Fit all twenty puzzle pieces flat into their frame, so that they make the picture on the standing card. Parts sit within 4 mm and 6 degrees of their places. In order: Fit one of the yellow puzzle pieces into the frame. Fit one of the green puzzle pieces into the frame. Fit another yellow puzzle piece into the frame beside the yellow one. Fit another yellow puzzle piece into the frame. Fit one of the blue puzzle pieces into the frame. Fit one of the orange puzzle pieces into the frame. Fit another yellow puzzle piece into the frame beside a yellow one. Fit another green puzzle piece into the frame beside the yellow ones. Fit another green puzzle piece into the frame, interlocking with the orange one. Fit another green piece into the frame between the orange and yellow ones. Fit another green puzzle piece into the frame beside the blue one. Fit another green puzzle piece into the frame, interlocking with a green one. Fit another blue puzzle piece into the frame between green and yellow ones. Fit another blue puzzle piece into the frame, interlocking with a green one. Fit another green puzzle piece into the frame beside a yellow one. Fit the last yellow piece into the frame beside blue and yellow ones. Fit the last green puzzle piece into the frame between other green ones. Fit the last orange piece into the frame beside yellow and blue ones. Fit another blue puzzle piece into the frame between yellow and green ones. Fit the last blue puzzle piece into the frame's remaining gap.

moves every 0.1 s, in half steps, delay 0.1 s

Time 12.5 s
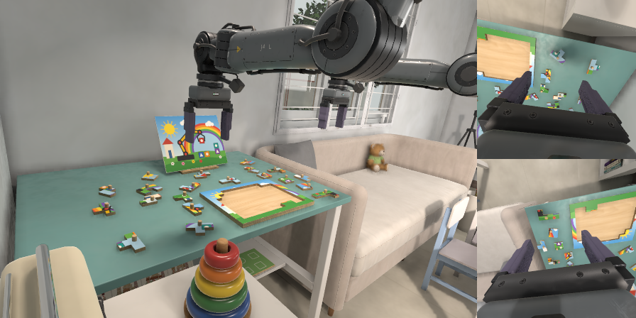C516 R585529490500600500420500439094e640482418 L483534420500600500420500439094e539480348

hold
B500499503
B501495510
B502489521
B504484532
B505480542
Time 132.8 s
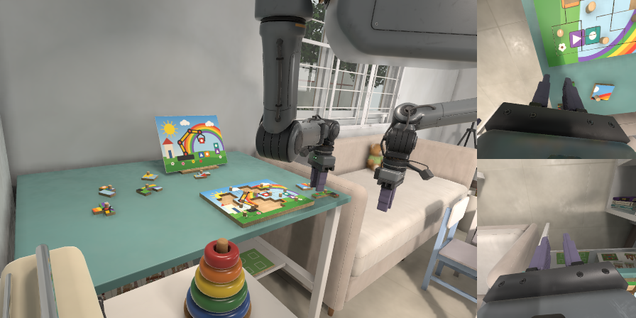C516 R622583442500600500428500430028e690493422 L579585479500600500473500596028e526527407

B490518460
B492513470
B495508481
hold
hold
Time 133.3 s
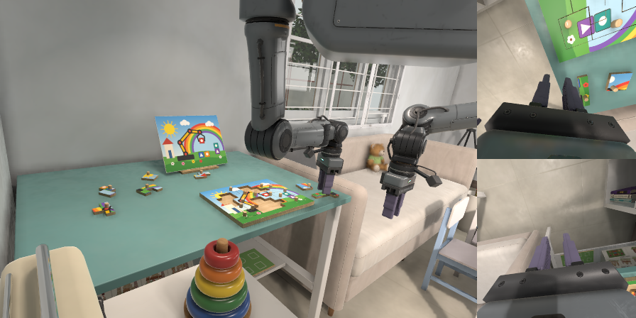C516 R621583432500600500419500441028e685493403 L584585474500600500487500599028e521527410

hold
hold
hold
hold
hold
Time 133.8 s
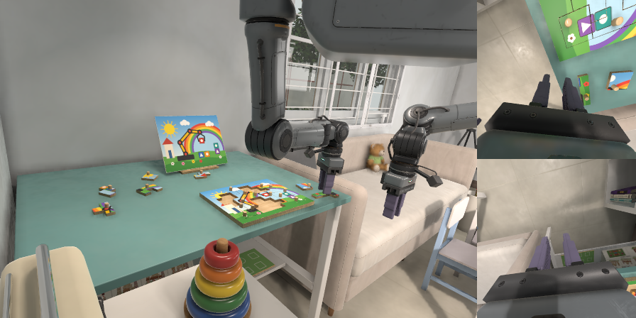C516 R621583432500600500419500441028e685493403 L584584474500600500487500599028e521527410

L500500508
L498500518
L498500534
L498500551
L496498569
L495498583
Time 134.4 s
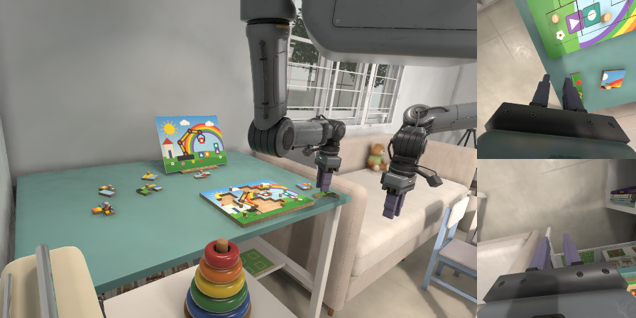C516 R621583432500600500419500441028e685493403 L583585481500600500487500599028e523526415

L495500593
L496502596
L496510589
L495518575
L495522548
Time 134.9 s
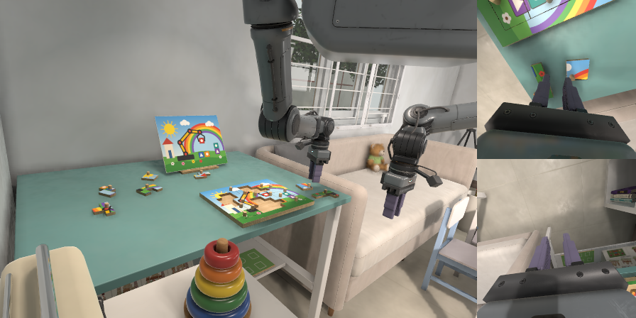C516 R621583432500600500419500441028e685493403 L582586506500600499487501599028e530519434

L498522524
L500518508
hold
L500502502
hold
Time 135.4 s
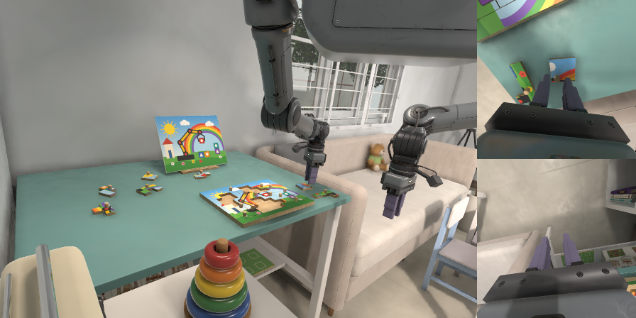C516 R621583432500600500419500441028e685493403 L582590513500600500487500599028e532515441

hold
hold
L500514500500500500472
L498526500
L500520500
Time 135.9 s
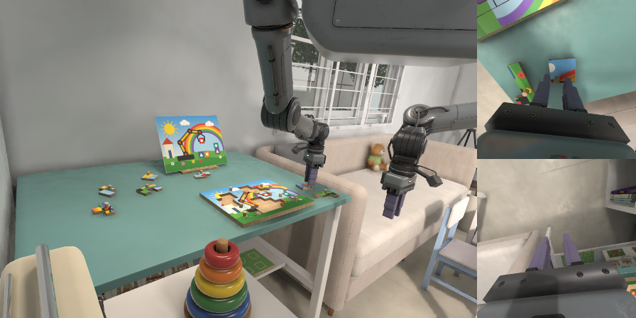C516 R621583432500600500419500441028e685493403 L582593513500600500487500599028e532515442

L500510500
hold
hold
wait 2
L500496498
L499486498
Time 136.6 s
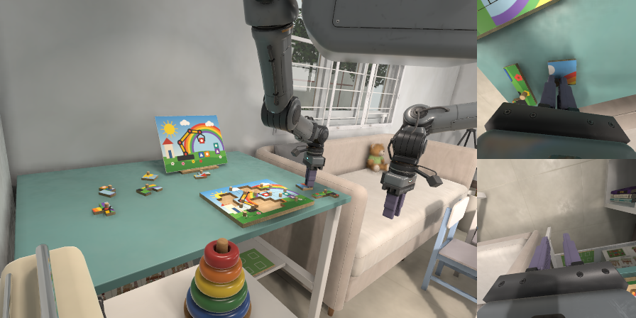C516 R621583432500600500419500441028e685493403 L582594513500600500487500599011e532514443

L497468497500502500500
L491456496500506500500
L468456488500520500500
L440466476500534500500
L417482468500544502500
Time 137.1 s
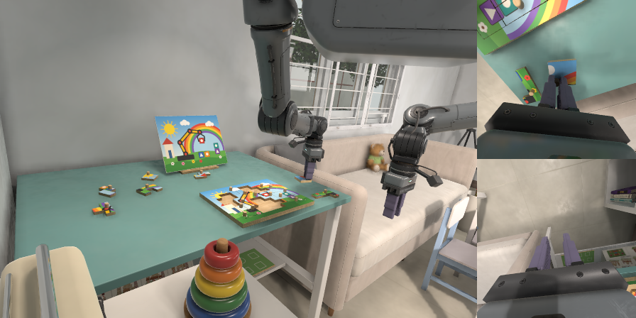C516 R621583432500600500419500441028e685493403 L577585511500600501498499600011e529518438

L408494464498550501500
L404500463498552500500
L404502463500554500500
L404502461500554502500
L404500461500554502500
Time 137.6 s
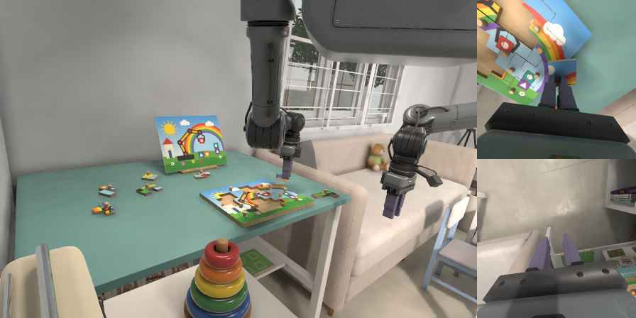C516 R621583432500600500419500441028e685493403 L551583501500600500545499589011e520525423

L404500463500554500500
L404502463500554502500
L408504464498554501500
L412504465498550501500e506504466
L427512471500542500500e489504469
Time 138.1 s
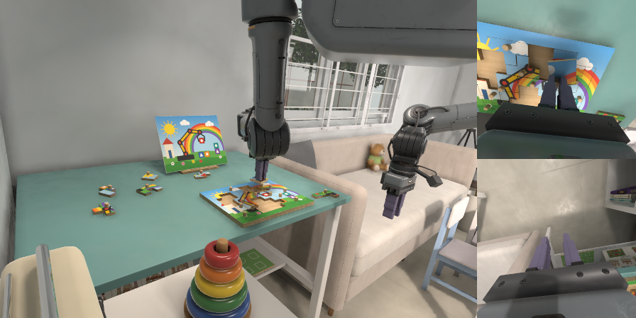C516 R621583432500600500419500441028e685493403 L525583491500600500583500556011e520527412

L444522477500532500500e471504475
L468524488500518500500e464504486
L486522497500506500500e466502494
L498514500500502500500e478502499
L500506500e490502500
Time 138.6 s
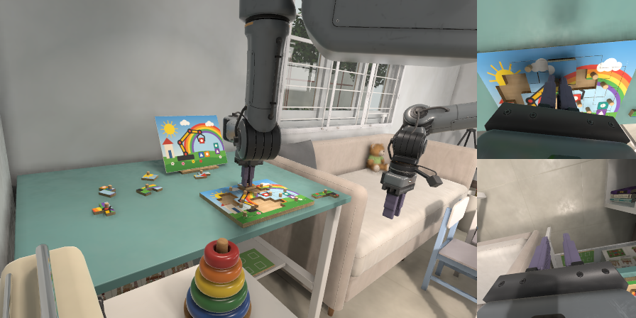C516 R621583432500600500419500441028e685493403 L515589487500600500593500538011e514528406

Le496502499
hold
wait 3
L500504500
L500508500
L500512500
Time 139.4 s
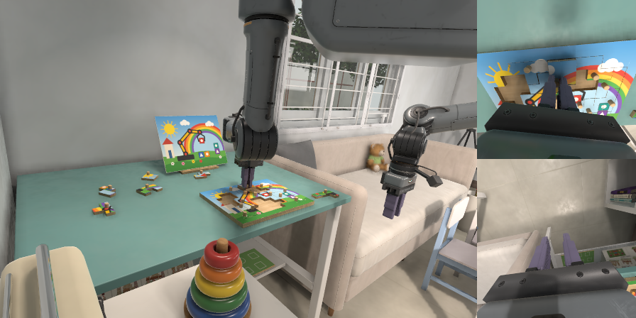C516 R621583432500600500419500441028e685493403 L515590487500600500593500538011e512528406

L500512500
L500510500
L500508500
L500506500
hold
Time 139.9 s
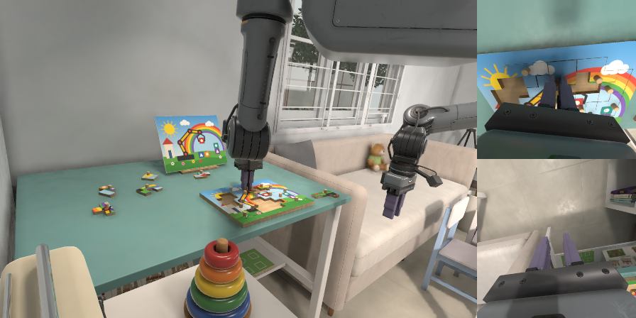C516 R621583432500600500419500441028e685493403 L515593487500600500593500538011e508528406

hold
L500500500500500500517
hold
hold
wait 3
L500498500
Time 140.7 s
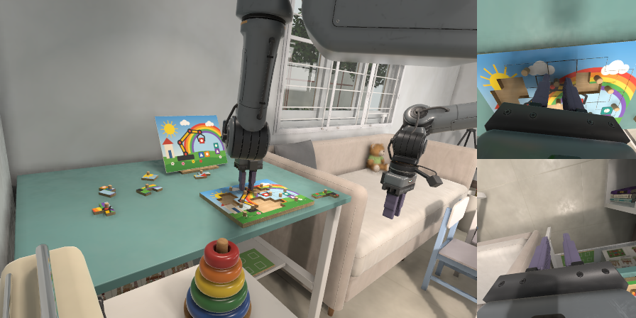C516 R621583432500600500419500441028e685493403 L515593487500600500593500538028e508528406

L500492500
L504484501
L516472504500502500500
L532466505
L555470509500502500500
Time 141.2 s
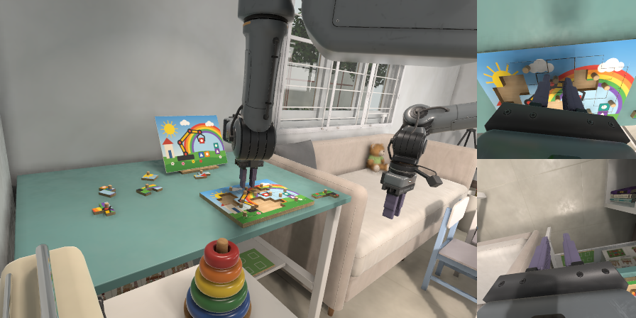C516 R621583432500600500419500441028e685493403 L516589487500600500593500537028e513528406

L575480511500504500500
L589490513500506500500
L597498515500506500500
L601500517500506500500
L603500516500506500500
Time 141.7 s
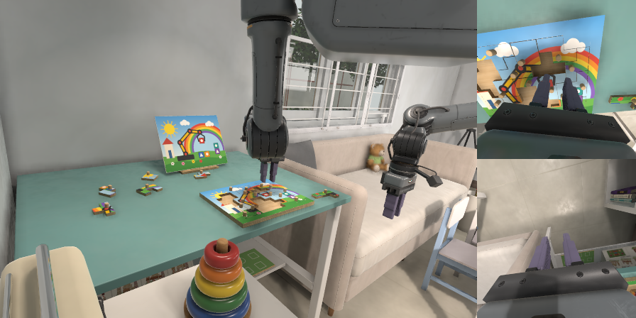C516 R621583432500600500419500441028e685493403 L537584490500600500594500533028e519527410

L605500516500504500500
L605500516500504500500
L603500516500506498500
L603498516500506498500
L603500516500506500500
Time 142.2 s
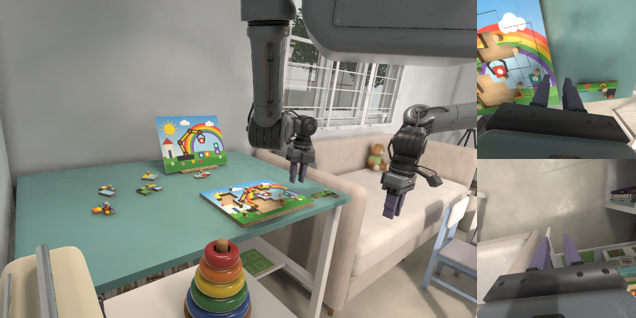C516 R621583432500600500419500441028e685493403 L566585495500600500596500528028e522524423

L603502516500506498500
L591508515500506498500
L575518511
L550524507
L526522504500502498500
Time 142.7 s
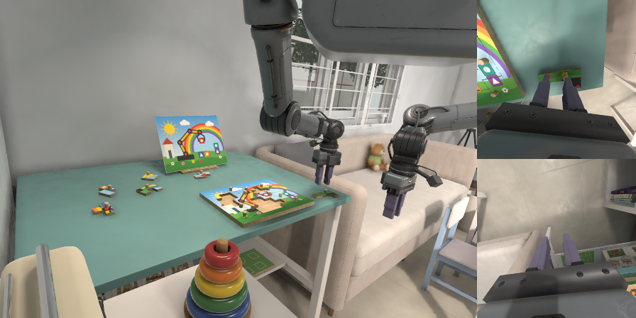C516 R621583432500600500419500441028e685493403 L591587499499600500597501524028e532516439

L508516500
L502508499
hold
hold
hold
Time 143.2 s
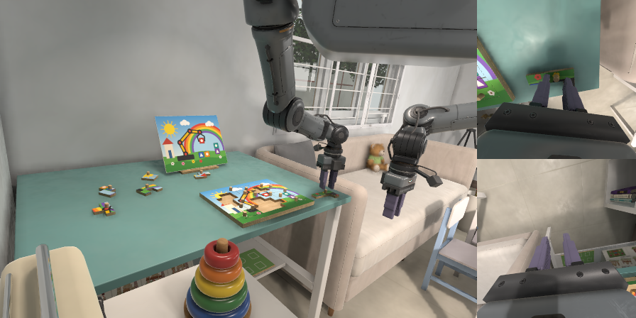C516 R621583432500600500419500441028e685493403 L595590499500600500597500523028e533514442

L500514500500500500472
L500528500
L498522501
L500508502
hold
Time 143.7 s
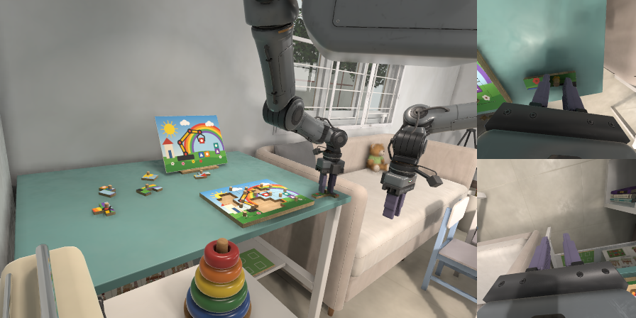C516 R621583432500600500419500441028e685493403 L594594499500600500597500523023e533513443

hold
hold
hold
hold
L500492500
L500482500
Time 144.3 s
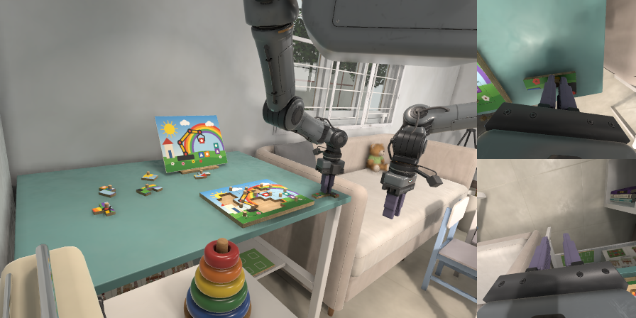C516 R621583432500600500419500441028e685493403 L595594499500600500597500523011e533513443

L499464498500496500500
L492452492500486500500
L477458482500468500500
L463470473500448502500
L455486465500436502500
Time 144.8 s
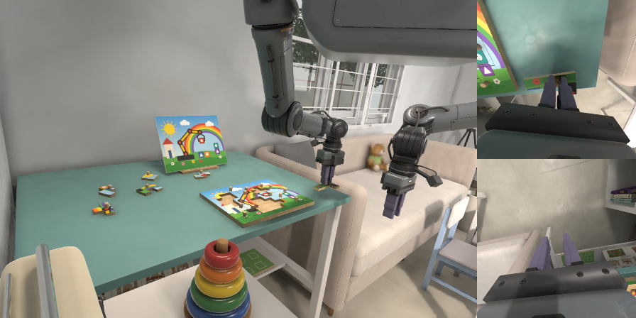C516 R621583432500600500419500441028e685493403 L591584497501600500592499540011e532517437

L453496462500430502500
L453502464498428500500
L453502464500428500500
L451502464500428502500
L451500462500428500500
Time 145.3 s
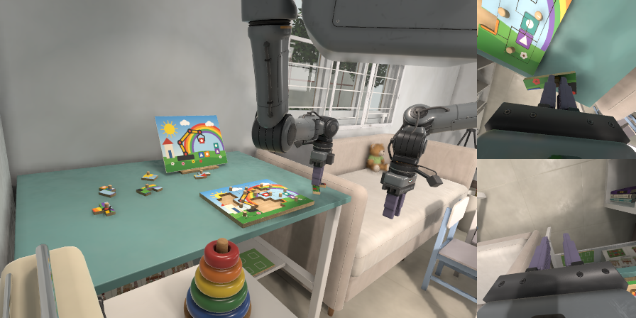C516 R621583432500600500419500441028e685493403 L579583487500600500547500588011e525525419

L453500462500430500500
L453500462500430500500
L453502464500428500500
L451502464500428500500
L451500464498430501500
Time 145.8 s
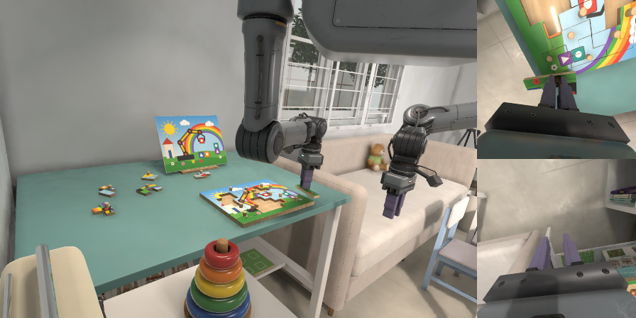C516 R621583432500600500419500441028e685493403 L566583477500600500480500598011e515528404

L453500464498430500500
L455500465500428500500
L453500462500428502500
L451500462500428500500
L453502464500430500500
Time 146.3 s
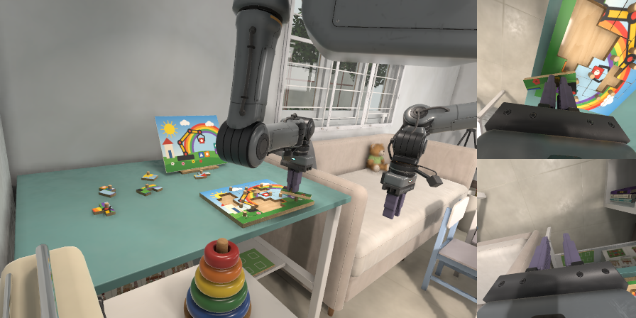C516 R621583432500600500419500441028e685493403 L552583466500600500423500563011e505527391

L453502462500430500500
L453500464500428500500
L453500464500430500500
L455502465500432502500
L460512470500440502500
